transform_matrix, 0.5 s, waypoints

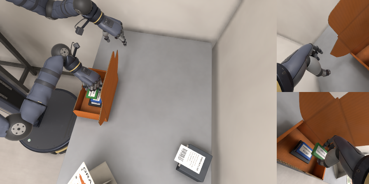R 484 30 924, 2 -33 -94, 100 1 1, 29, tips 13 16 124, 15 75 125, 6 45 62, -10 43 56, -22 42 51. L 550 253 1012, 10 12 -99, -99 14 -8, 47, tips 15 -4 124, 15 -89 126, 6 -43 74, -10 -40 66, -21 -39 60. Base. Camera 739 -309 1732, -5 41 -91, 98 18 2
right matrix: -0.006 1.000 0.017 0.484 0.943 0.011 -0.332 0.030 -0.333 0.014 -0.943 0.924; gripper: 0.029; thumb: 0.013 0.016 0.124; index: 0.015 0.075 0.125; middle: 0.006 0.045 0.062; ring: -0.010 0.043 0.056; little: -0.022 0.042 0.051
left matrix: -0.132 -0.986 0.100 0.550 -0.982 0.144 0.122 0.253 -0.134 -0.082 -0.988 1.012; gripper: 0.047; thumb: 0.015 -0.004 0.124; index: 0.015 -0.089 0.126; middle: 0.006 -0.043 0.074; ring: -0.010 -0.040 0.066; little: -0.021 -0.039 0.060
base: 0.000 0.000 0.000

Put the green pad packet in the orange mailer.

right matrix: 0.008 1.000 0.002 0.483 0.940 -0.007 -0.342 0.044 -0.342 0.004 -0.940 0.912; gripper: 0.014; thumb: 0.016 0.038 0.120; index: 0.017 0.053 0.120; little: -0.021 0.041 0.051
left matrix: -0.131 -0.986 0.104 0.549 -0.982 0.143 0.120 0.252 -0.133 -0.086 -0.987 1.011; index: 0.015 -0.088 0.126; middle: 0.006 -0.043 0.073; ring: -0.010 -0.040 0.065; little: -0.021 -0.039 0.059
